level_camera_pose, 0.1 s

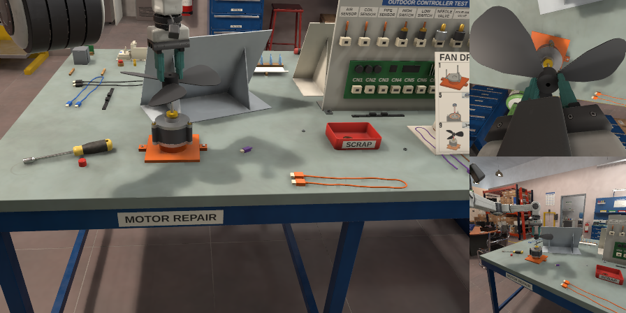R -155 375 1046, 0 100 0, 89 0 46, 40. Base. Camera 1479, 2 51 86, 100 -4 0
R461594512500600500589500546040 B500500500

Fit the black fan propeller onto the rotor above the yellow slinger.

R462598511500600500589500546030
